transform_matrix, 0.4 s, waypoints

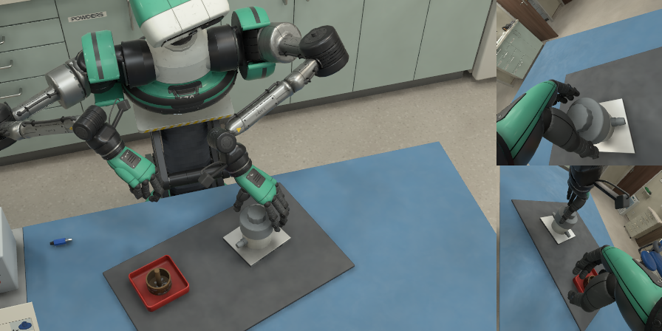R 449 -157 1029, 1 0 -100, 64 77 0, 28, tips 15 25 125, 24 68 126, 6 68 125, -10 40 66, -21 39 60. L 538 91 962, 0 -2 -100, -68 -73 1, 96, tips 15 9 124, 21 -103 125, 4 -103 125, -12 -103 122, -28 -102 104. Base. Camera 1546 -167 2294, -65 15 -74, 24 97 -1
right matrix: -0.769 0.639 0.007 0.449 0.639 0.769 0.000 -0.157 -0.006 0.005 -1.000 1.029; gripper: 0.028; thumb: 0.015 0.025 0.125; index: 0.024 0.068 0.126; middle: 0.006 0.068 0.125; ring: -0.010 0.040 0.066; little: -0.021 0.039 0.060
left matrix: 0.729 -0.685 0.002 0.538 -0.684 -0.729 -0.021 0.091 0.016 0.014 -1.000 0.962; gripper: 0.096; thumb: 0.015 0.009 0.124; index: 0.021 -0.103 0.125; middle: 0.004 -0.103 0.125; ring: -0.012 -0.103 0.122; little: -0.028 -0.102 0.104
base: 0.000 0.000 0.000

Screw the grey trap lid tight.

right matrix: -0.769 0.639 0.007 0.449 0.639 0.769 0.001 -0.156 -0.005 0.005 -1.000 1.029; ring: -0.010 0.040 0.065; little: -0.021 0.039 0.059
left matrix: 1.000 -0.020 0.002 0.535 -0.020 -1.000 -0.012 0.092 0.003 0.012 -1.000 0.951; thumb: 0.015 0.009 0.123; ring: -0.012 -0.104 0.122
